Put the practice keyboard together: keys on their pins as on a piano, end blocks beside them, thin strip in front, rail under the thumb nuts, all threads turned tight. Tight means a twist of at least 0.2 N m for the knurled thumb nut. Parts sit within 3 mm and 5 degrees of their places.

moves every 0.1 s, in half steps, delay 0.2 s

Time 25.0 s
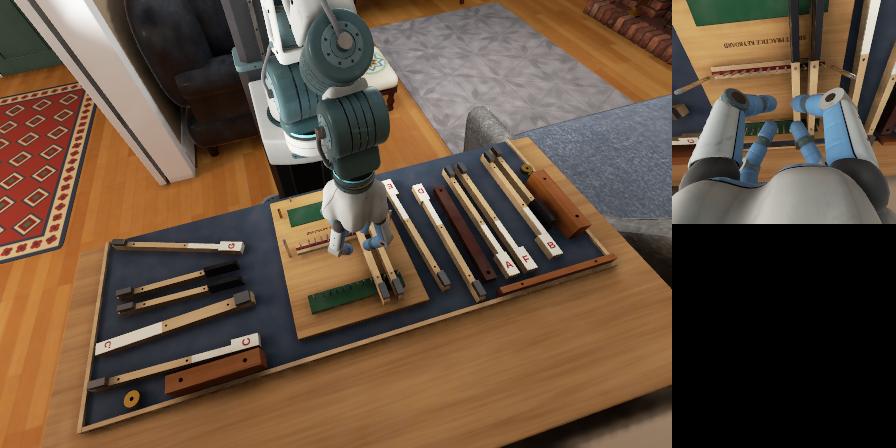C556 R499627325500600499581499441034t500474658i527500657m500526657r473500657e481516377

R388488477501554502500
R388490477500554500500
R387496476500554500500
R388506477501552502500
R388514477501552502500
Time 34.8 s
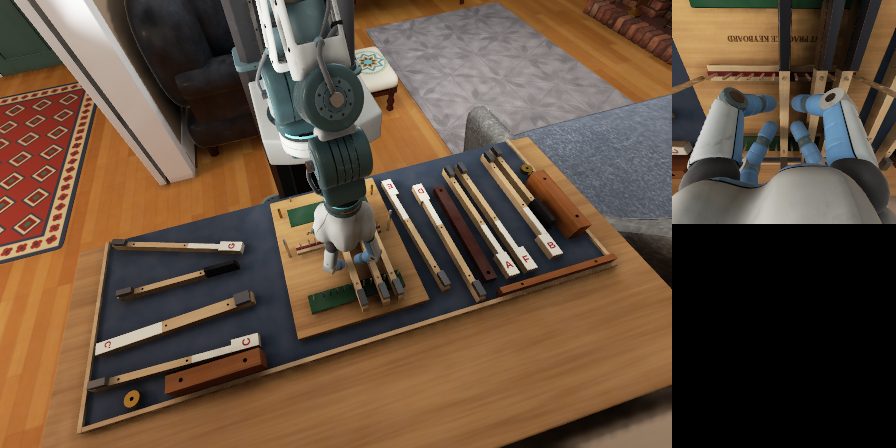C556 R496640324500600501588500452035t500473657i527500657m500527657r473500657e482518365

R470442505500516500500
R447460506501528502500
R436482505501534502500e453502525
R441496505500532500500e429502506
R447502506500528500500e424500497
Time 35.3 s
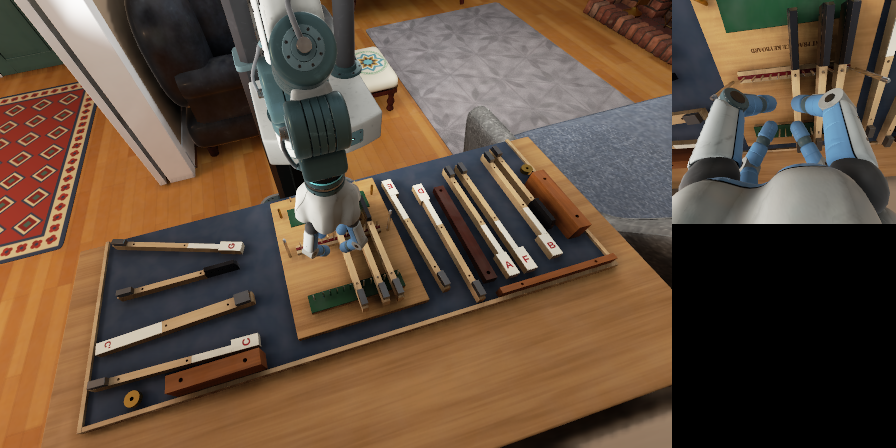C556 R489628325500600500580500440034t500473657i526500657m500527657r474500657e476516378

R451502508500526500500e438500498
R451502508500526500500e450500503
R431504509502536499500e444500508
R406506510502550499500e435500513
R390506513500558500500e438500519
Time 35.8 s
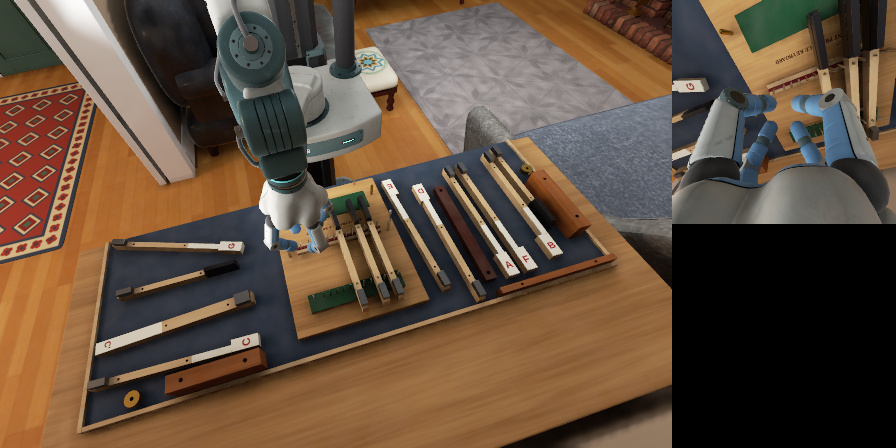C556 R475628327500600500562500421034t500473657i526500657m500527657r474500657e459516380

R387504515500560500500e444498521
R388506514500560500500e446500517
R387506512500560500500e445500513
R385506514500560500500e445502513
R387504515500560500500e445502510
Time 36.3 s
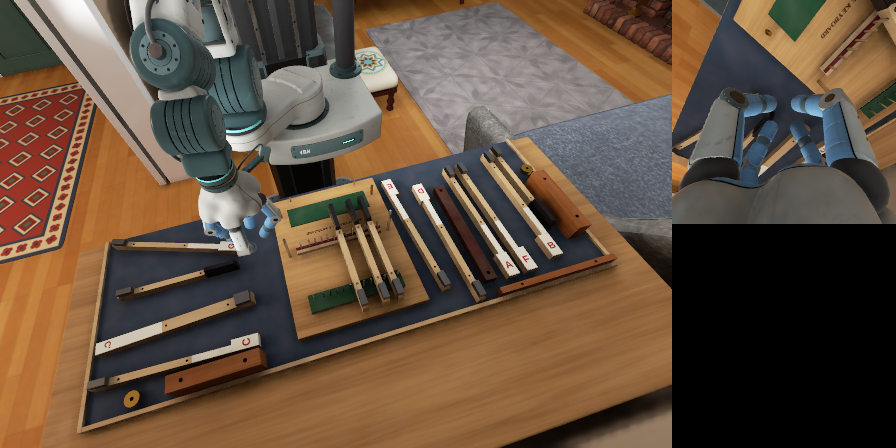C556 R447630330500600500514500401034t500473657i526500657m500527657r474500657e444516384

R388506514500560500500e450504509
R387506512500560503500e457506502
R387506512500558503500
R390506513500558500500
R398508513500554500500
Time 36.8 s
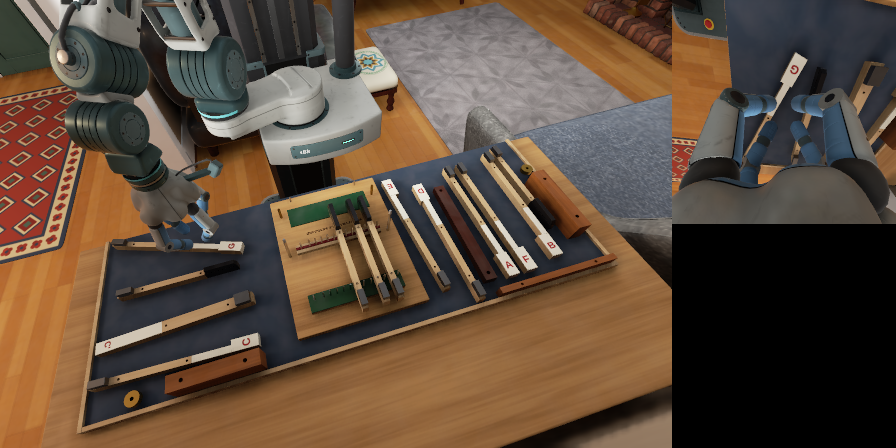C556 R417631333500600500460500408034t500473657i526500657m500527657r474500657e431517386

R411512513500548500500
R437526509500534503500
R458540507500522503500
R480540501500510503500
R492528499498504501500
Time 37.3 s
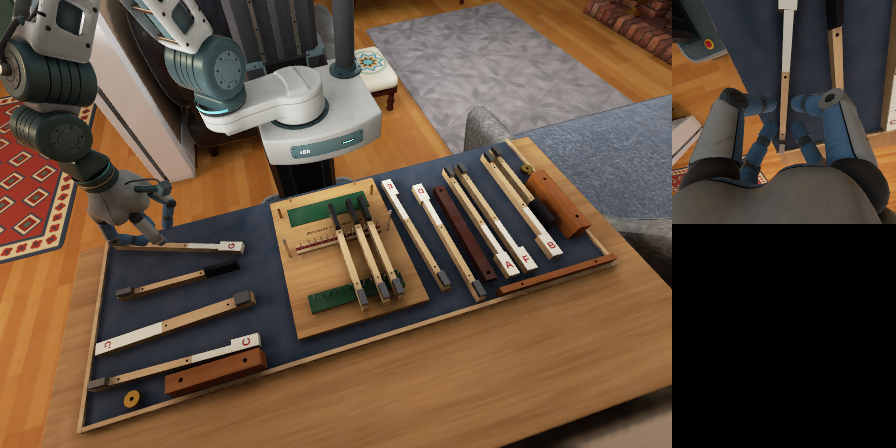C556 R395636336500600500427500431034t500473657i526500657m500527657r474500657e421520382

R500514500
R503504500500500500500
hold
R500500500
hold
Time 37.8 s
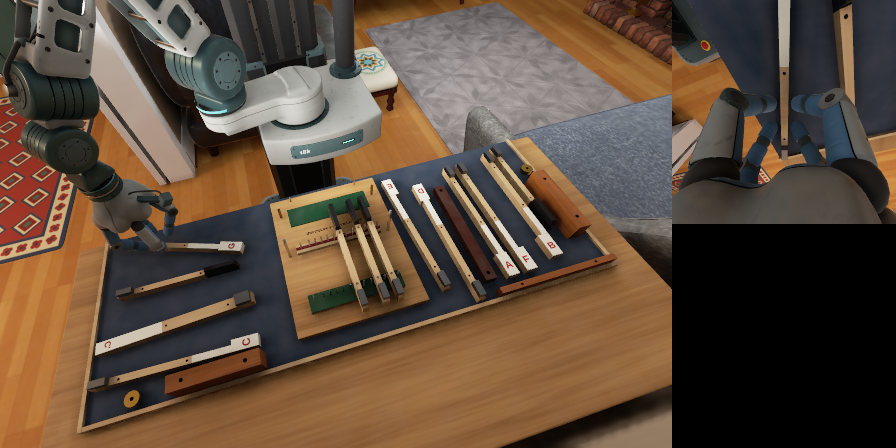C556 R393641337500600500425500434034t500473657i526500657m500527657r474500657e418522378

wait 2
R499512498
R496524498
R497530500
R500526500t500504500i495500500m500496500r504500500
R500518500
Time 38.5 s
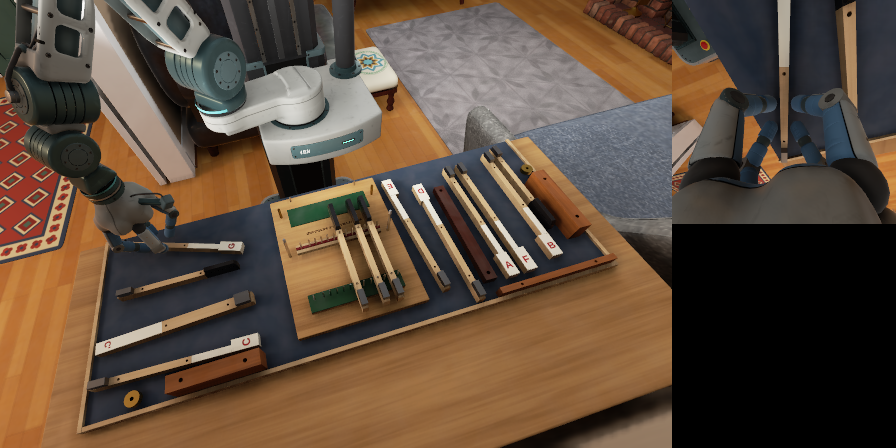C556 R393643336500600500425500434034t500473657i526500657m500527657r474500657e417523376

R500512500t500504500i495500500m500496500r504500500
R500506500t500504500i495500500m500496500r504500500
Rt500504500i495500500m500496500r504500500
Rt500504500i495500500m500496500r504500500
Rt500499500i501500500m500495500r499500500
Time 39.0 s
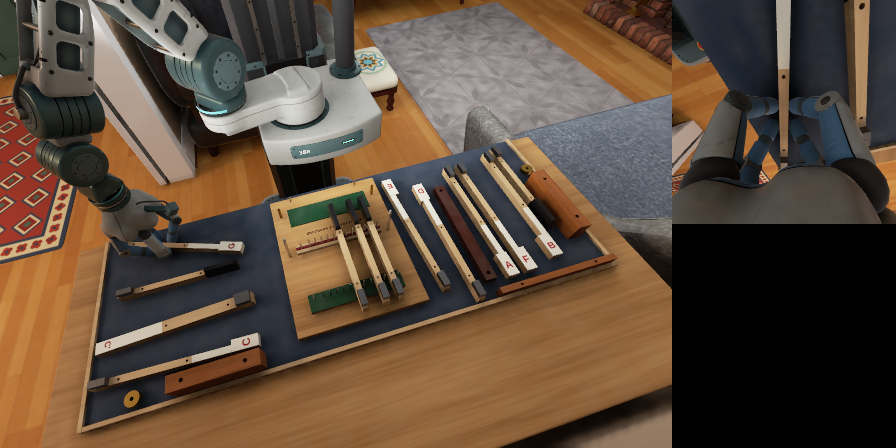C556 R393648336500600500425500434025t500478657i521500658m500522657r478500657e415524373

Rt500504498i493500496m500494497r506500497
Rt500512494i481500490m500484491r517500491
Rt500519490i472500483m500475484r527500484
R500492500t500519489i471500482m500474483r528500483
R500476500t500518490m500475484
R507458499500496500500i473500483m500475485
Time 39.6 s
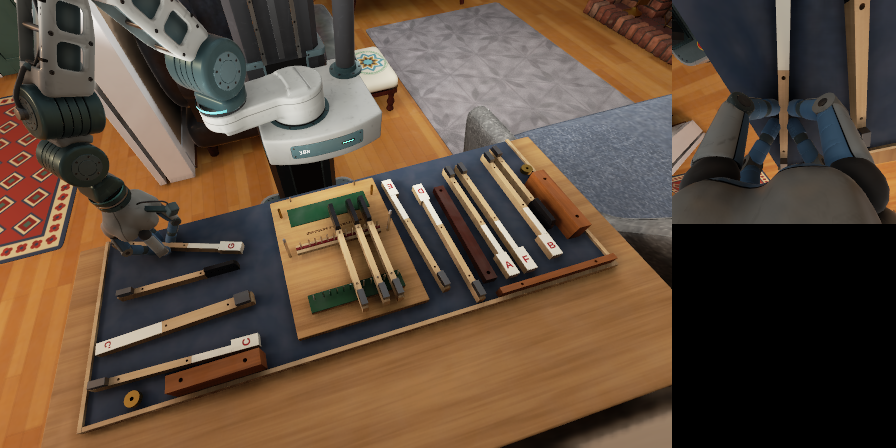C556 R393648336500600500425500434017t500481656i517500657m500518656r481500656e415524373

R523442496500488500500t500517491r526500484
R552442493500472500500
R580452489500456500500
R602464487500444500500
R613472485502440499500
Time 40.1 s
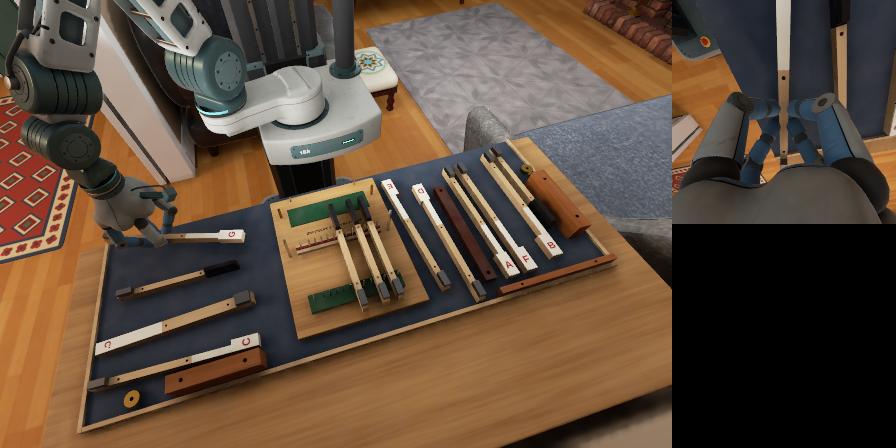C556 R398637336500600500432499427016t500482656i517500657m500517656r482500656e422520380

R618478484502438499500e536494517
R618480484502436499500e529496512
R616478485502436499500
R618478484502436499500
R618480484500436500500
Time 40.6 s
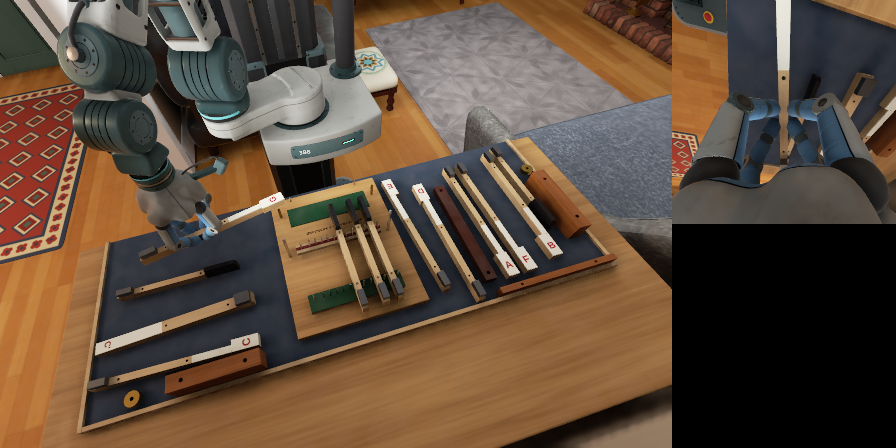C556 R426629332499600500479500402016t500482656i517500657m500517656r482500656e433517386

R618478484499436498500
R619480485500436497500
R619486482502436499500
R618492484502436499500
R618496484500436500500
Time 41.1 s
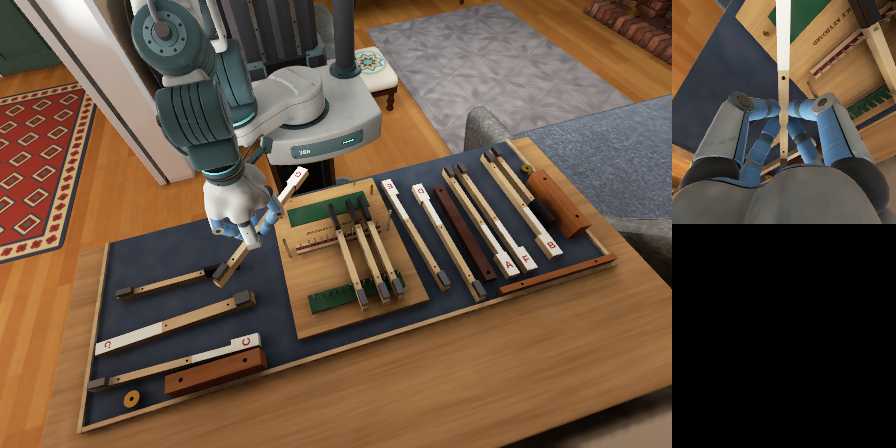C556 R457624328500600499536500407016t500482656i517500657m500517656r482500656e441517384

R610498484500440500500
R600502485500448500500
R579516491500458497500i473499483r526499484
R553538494500472497500i473499483r526499484
R527544495499484498500i473499483r526499484
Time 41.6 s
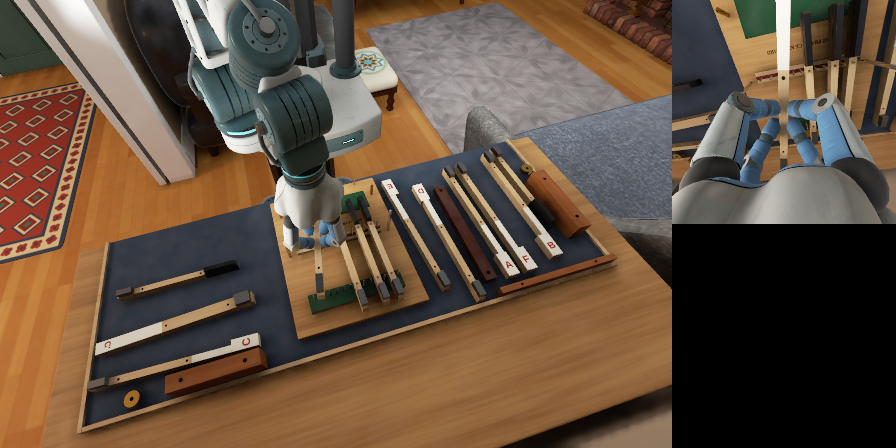C556 R486623324499600500579501439016t500482656i517500657m500517656r482500656e453517373

R510536497i473499483m500476485r526499484
R501520502i473498483r526498484
R498508501i473498483r526498484
Ri473498483r526498484
Ri473498483r526498484
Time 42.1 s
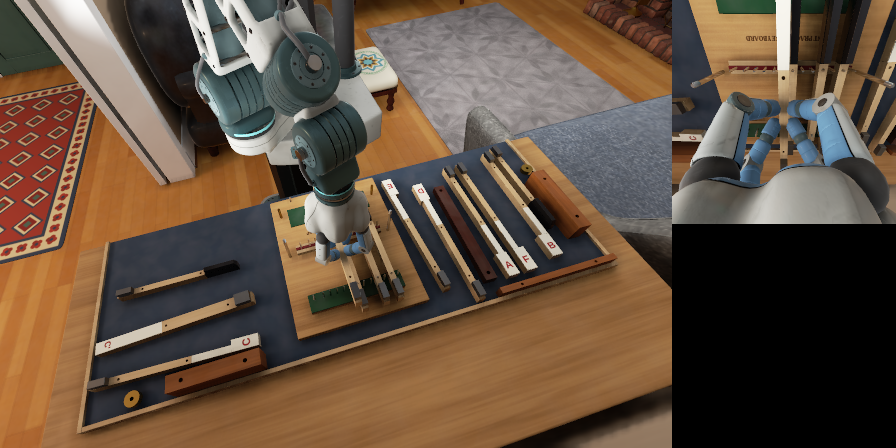C556 R494632323500600500587500451016t500482656i517500657m500517656r482500656e460519366

Ri473498483r526498484
Ri473498483r526498484
Ri473498483r526498484
Ri473498483r526498484
Ri473498483r526498484
Ri473498483r526498484
R500502500i473498483r526498484
R500504500i473498483r526498484
R500508500i473498483r526498484
R500510500i473498483r526498484
R500510500i473498483r526498484
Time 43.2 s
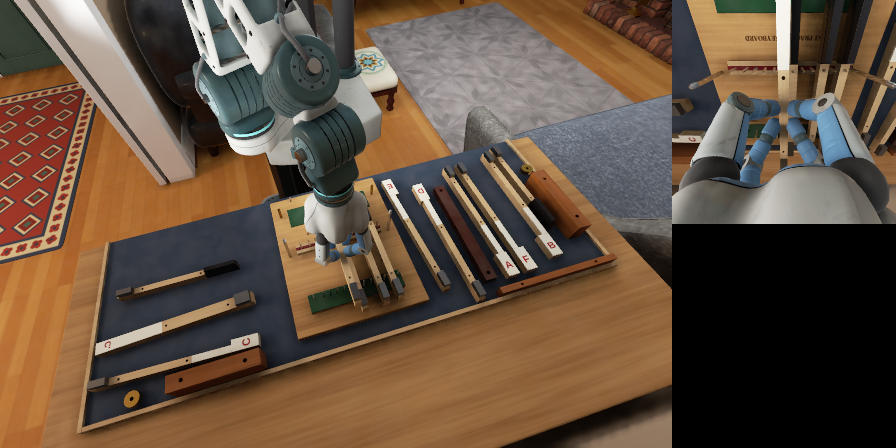C556 R494632323500600499587500451016t500482656i517500657m500517656r482500656e461519366

R500510500i473498483r526498484
R500510500i473498483r526498484
R500510500i473498483r526498484
R500510500i473497483r526497484
R500510500i473497483r526497484
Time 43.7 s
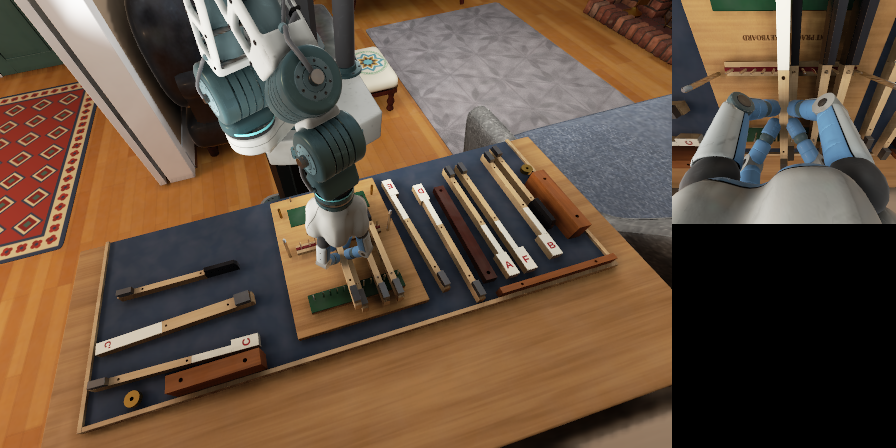C556 R494635323500600499587500451016t500482656i517500657m500517656r482500656e462520364

Ri473497483r526497484
Ri473497483r526497484
Ri473497483r526497484
Ri473497483r526497484
Ri473497483r526497484
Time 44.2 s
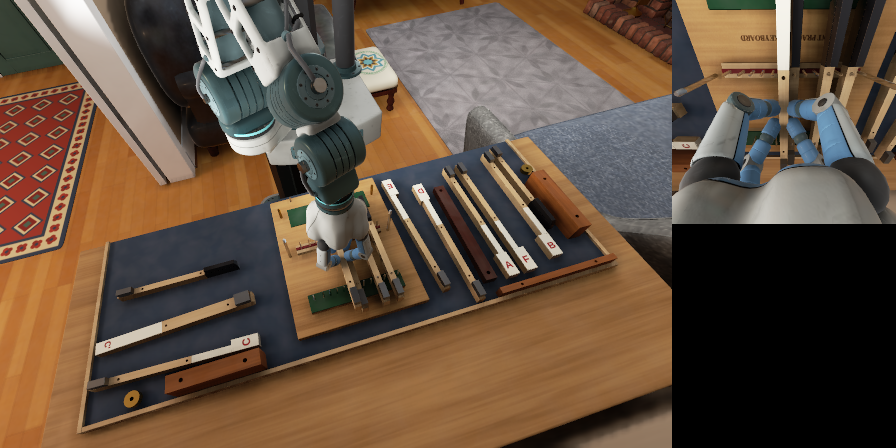C556 R494637323500600499587500451016t500482656i517500657m500517656r482500656e463520363

R500500500t500509496i485498493m500487494r514498493
R500502500t500499500i499500500m500499500r501500500
Rt500498500i502500500m500502500r498500500
Rt500496500i504500500m500504500r496500500
Rt500497499i504500499m500504499r496500499
hold
Rt500499500
Rt500498501i503500501m500502501r498500501
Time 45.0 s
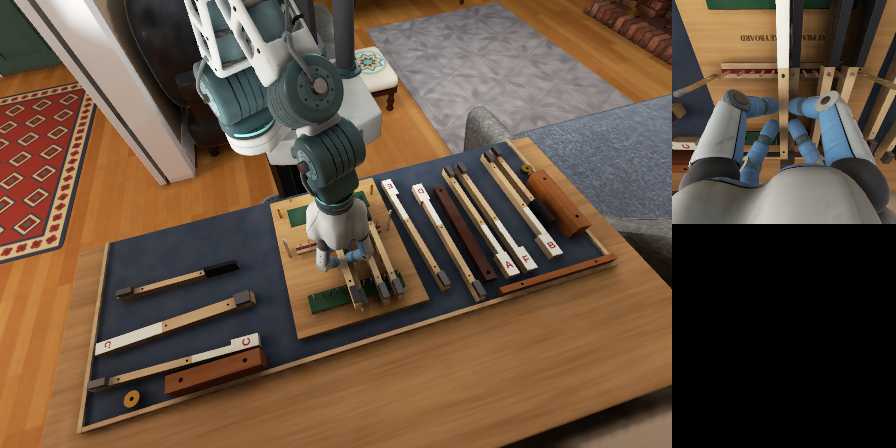C556 R494637323500600499587500451025t500477656i522500657m500522656r477500656e463520363

Rt500498501i503500501m500503501r498500501
Rt500498501i503500501
R500498500m500503501r498500501
R500486500i502500500
R497470500t500499500
R486452499500506500500
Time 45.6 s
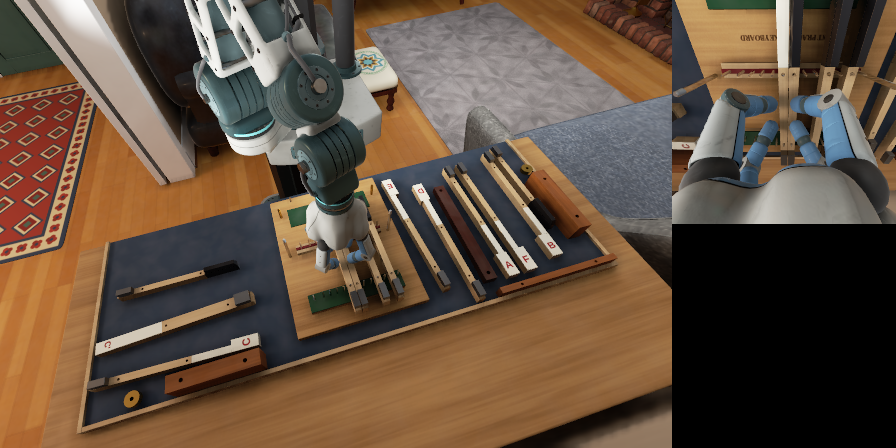C556 R494637323500600499587500451031t500475657i525500657m500525657r475500657e463520363

R468442496503516500500
R439454494503532500500
R414472492500546500500
R396488492500554500500
R386494490500558500500e449498523
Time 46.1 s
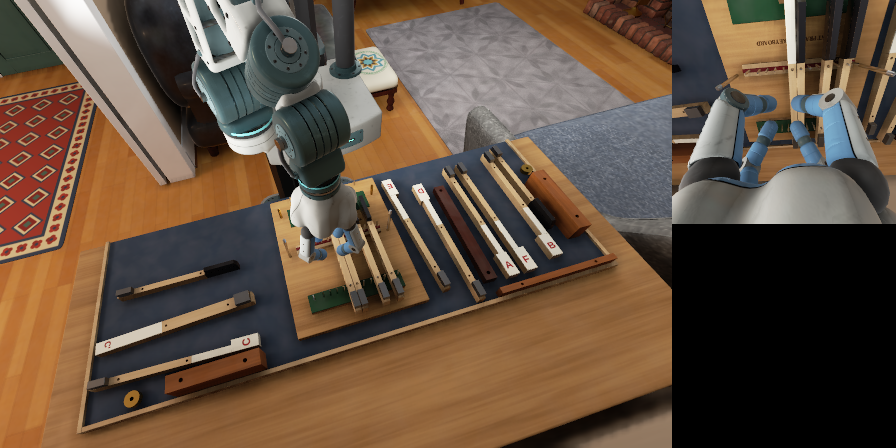C556 R487626322500600500581500441033t500474657i527500657m500526657r474500657e455518370

R383504489500560500500
R383510489500560500500
R384516491501560502500
R386518490501560502500
R384518491498560501500
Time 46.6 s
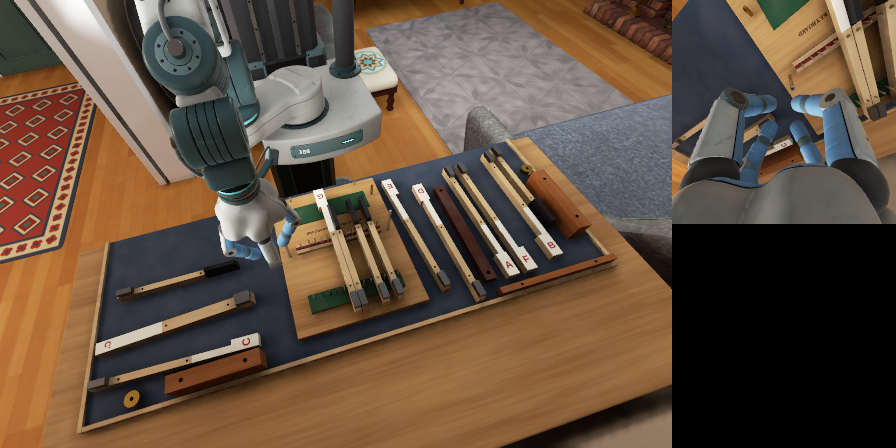C556 R458625319501600500541499409033t500474657i527500657m500526657r474500657e443517376

R383518489498560501500
R386516490501560502500
R387516488501558502500
R397518491498554501500
R408520491498548501500
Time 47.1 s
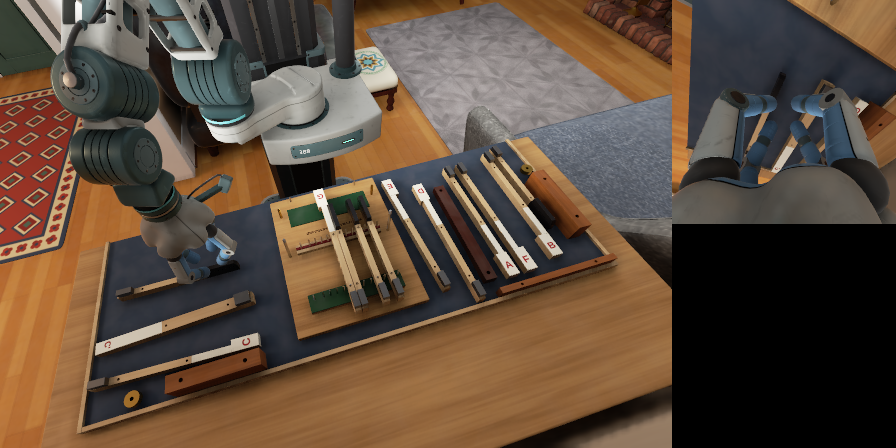C556 R428630317501600500488501401033t500474657i527500657m500526657r474500657e434519372

R434532493498534501500
R458542497498522501500
R482540500
R494526500
R500512500
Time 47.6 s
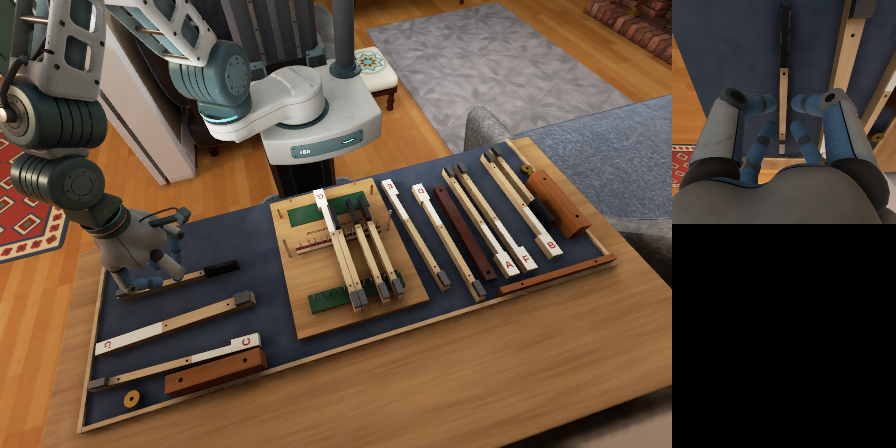C556 R407637315501600500452500412033t500474657i527500657m500526657r474500657e425523365

R503504500
hold
hold
R500500500
hold
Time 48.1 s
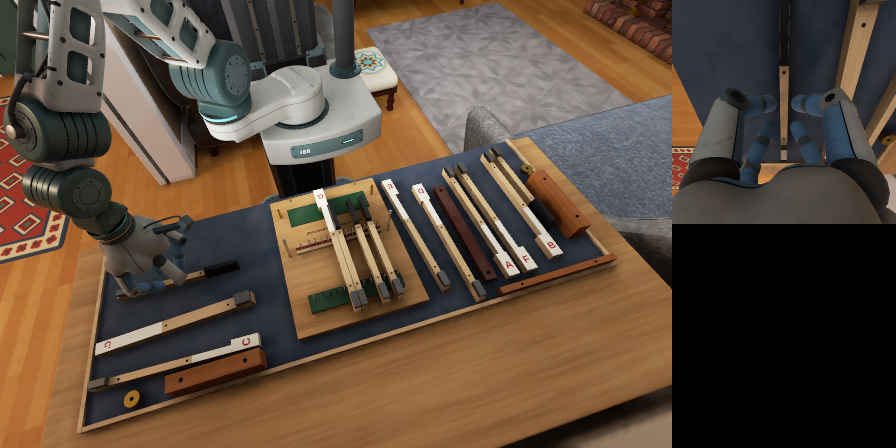C556 R407641315500600500452500413033t500474657i527500657m500526657r474500657e424524363

hold
R499512498
R499524498
R499528498e490516485
R500526500t500504500i495500500m500495500r505500500e490514488
R500520500500502500500
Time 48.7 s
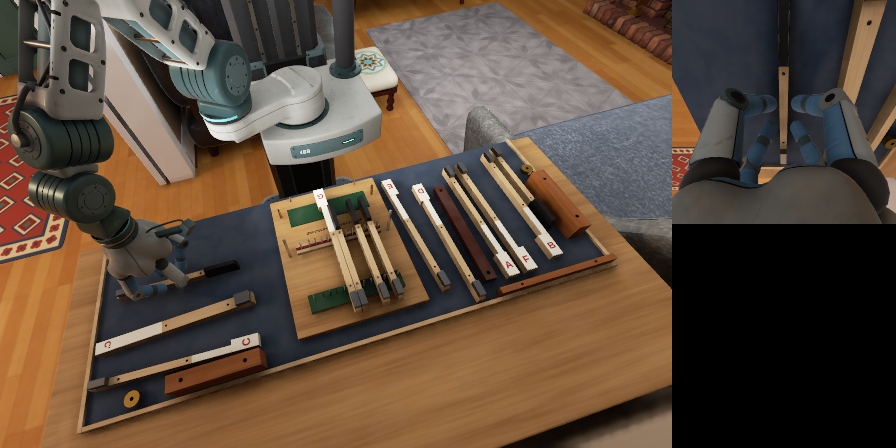C556 R407644315500600500452500412033t500474657i527500657m500526657r474500657e424525361

R500512500t500504500i495500500m500495500r505500500
R500506500t500504500i495500500m500495500r505500500
Rt500504500i495500500m500495500r505500500
R500500500t500504500i495500500m500499500r502500500
Rt500503498i494500497m500493497r507500497
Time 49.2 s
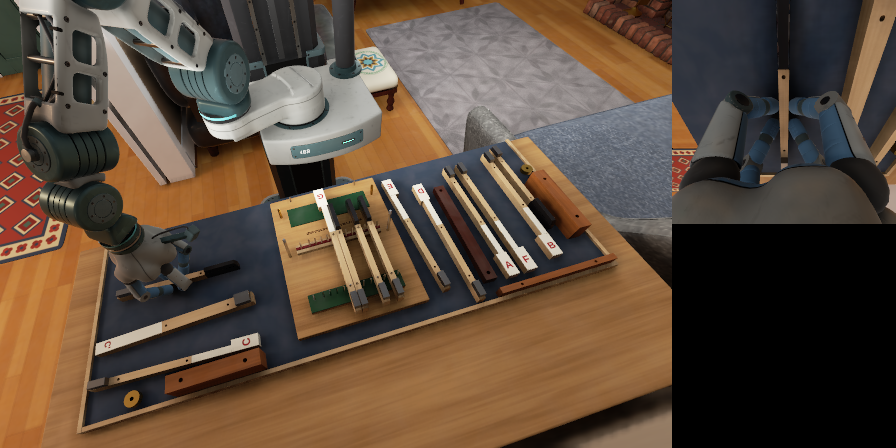C556 R407648315500600500451500413023t500479657i521500658m500521658r479500658e422528359

Rt500510494i483500490m500482490r518500490
Rt500517490i473500483m500472483r528500483
Rt500517490i473500483m500472482r528500482
R500492500m500473483
R500478500
